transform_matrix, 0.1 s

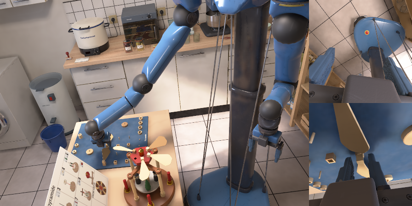R 491 -515 46, -33 -28 -90, 65 -76 0, 30. L 220 235 175, 0 0 -100, 0 -100 0, 94. Base. Camera 1005 470 1008, -56 -60 -57, -65 75 -14
right matrix: 0.684 0.649 -0.333 0.491 0.583 -0.761 -0.284 -0.515 -0.438 0.001 -0.899 0.046; gripper: 0.030
left matrix: 1.000 0.004 0.003 0.220 0.004 -1.000 -0.001 0.235 0.003 0.001 -1.000 0.175; gripper: 0.094
base: 0.000 0.000 0.000

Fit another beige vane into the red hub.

right matrix: 0.685 0.649 -0.331 0.489 0.583 -0.761 -0.285 -0.516 -0.437 0.002 -0.899 0.043
left matrix: 1.000 0.004 0.003 0.220 0.004 -1.000 -0.002 0.235 0.003 0.002 -1.000 0.175
